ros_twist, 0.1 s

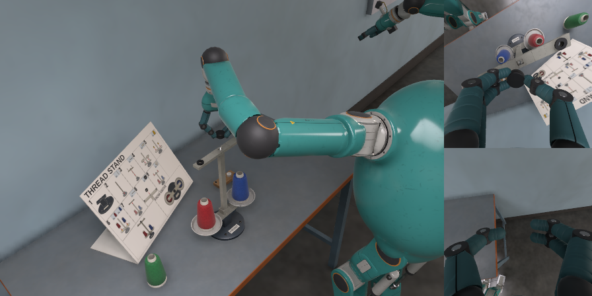R 541 -295 434, 69 14 -71, 20 -98 0, 37, tips 0 -28 129, 12 26 130, -12 26 130. L 324 491 392, 0 0 -100, 18 98 0, 18, tips 0 16 144, 12 -19 146, -12 -19 146. Base. Camera -557 922 1088, 71 -35 -61, -48 -88 -5

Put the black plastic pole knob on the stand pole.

right_twist: {linear: {x: 0.000, y: 0.000, z: 0.000}, angular: {x: 0.00, y: 0.00, z: 0.00}}
right_gripper: {position: 0.037}
right_thumb: {thumb_x: 0.000, thumb_y: 0.000, thumb_z: 0.000}
right_index: {index_x: 0.000, index_y: 0.000, index_z: 0.000}
right_middle: {middle_x: 0.000, middle_y: 0.000, middle_z: 0.000}
left_twist: {linear: {x: 0.000, y: 0.000, z: 0.000}, angular: {x: 0.00, y: 0.00, z: 0.00}}
left_gripper: {position: 0.004}
left_thumb: {thumb_x: 0.000, thumb_y: 0.000, thumb_z: 0.000}
left_index: {index_x: 0.000, index_y: 0.000, index_z: 0.000}
left_middle: {middle_x: 0.000, middle_y: 0.000, middle_z: 0.000}
cmd_vel: {linear: {x: 0.000, y: 0.000}, angular: {z: 0.00}}
